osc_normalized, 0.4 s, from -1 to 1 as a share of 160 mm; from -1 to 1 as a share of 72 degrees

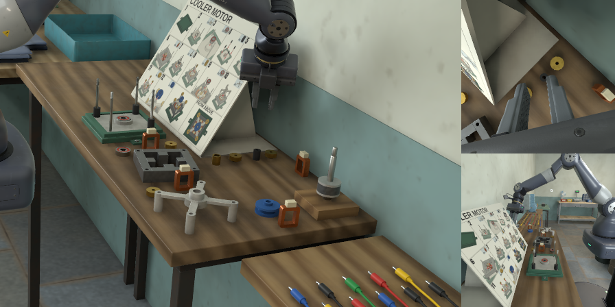R 656 5 956, 20 38 -90, 87 -48 -1, 23. Camera -128 -1303 1442, 45 81 -37, 89 -44 10

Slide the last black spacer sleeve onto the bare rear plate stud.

[0.030, 0.046, -0.467, 0.000, 0.000, 0.000, 0.58]
